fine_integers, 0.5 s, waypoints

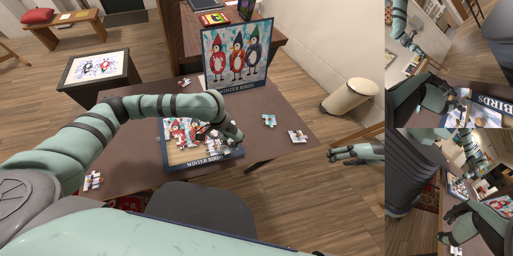R 330 -423 112, 0 0 -100, 17 99 0, 26, tips 13 20 104, 20 59 106, 6 59 105. L 349 -93 76, 1 -1 -100, 14 99 -1, 4, tips 13 -28 104, 20 -46 105, 6 -45 105. Camera 144 -9 528, 48 13 -87, 18 -98 -4
32997,-42284,11180,-2714,-31295,-73,2624,1315,1990,10431,1979,5887,10554,566,5861,10520,34933,-9255,7608,2174,31270,-138,433,1313,-2830,10394,2033,-4554,10528,589,-4492,10541

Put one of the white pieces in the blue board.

32984,-42335,11165,-2715,-31297,-61,2668,1325,1966,10434,1977,5898,10554,564,5867,10516,31147,2539,7530,4053,31165,53,0,1389,-3721,10107,1900,-4053,10346,534,-4017,10325
